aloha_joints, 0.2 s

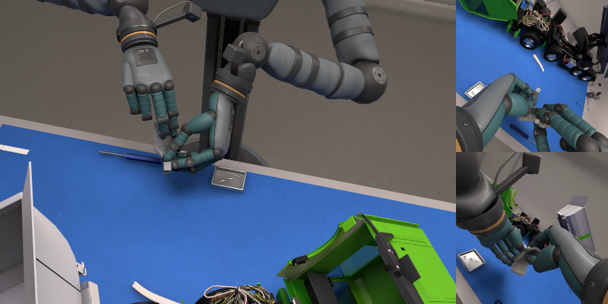R joints 79 49 -79 126 -150 55 -114, 493 -32 142, 42 26 -87, 78 37 49, 0, tips 15 38 123, 24 52 125, 7 53 125, -10 43 56, -22 42 51. L joints 55 28 -57 114 29 -77 146, 518 -21 106, 41 -81 -41, -65 -58 49, 0, tips 17 -49 121, 20 -58 127, 2 -53 126, -13 -49 122, -27 -49 110. Torso joints 677. Camera 1037 115 747, -65 -5 -76, -18 98 9
[0.959, 0.496, -1.003, 1.998, 0.501, -1.351, 2.548, 0.00, 0.017, -0.049, 0.121, 0.020, -0.058, 0.127, 0.002, -0.053, 0.126, -0.013, -0.049, 0.122, -0.027, -0.049, 0.110, 1.375, 0.852, -1.370, 2.193, -2.618, 0.965, -1.989, 0.00, 0.015, 0.038, 0.123, 0.024, 0.052, 0.125, 0.007, 0.053, 0.125, -0.010, 0.043, 0.056, -0.022, 0.042, 0.051, 0.677]

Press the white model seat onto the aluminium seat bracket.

[0.962, 0.489, -1.006, 2.002, 0.497, -1.357, 2.552, 0.00, 0.019, -0.086, 0.093, 0.018, -0.024, 0.108, 0.005, -0.037, 0.117, -0.013, -0.046, 0.121, -0.028, -0.050, 0.110, 1.358, 0.840, -1.377, 2.179, -2.642, 0.958, -1.981, 0.00, 0.023, 0.082, 0.094, 0.017, 0.028, 0.112, 0.004, 0.029, 0.109, -0.010, 0.043, 0.056, -0.022, 0.042, 0.051, 0.677]
